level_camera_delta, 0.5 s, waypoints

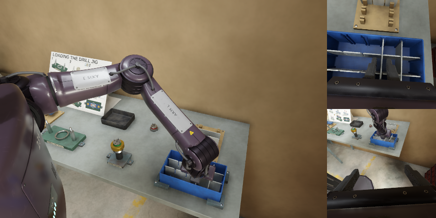R 111 418 47, -4 57 82, 100 0 5, 110. L 137 680 532, 20 84 50, 93 0 -37, 22. Base. Camera 735, 0 58 81, 100 0 0

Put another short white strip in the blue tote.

R500500500 L502451505500516500500 B500500500
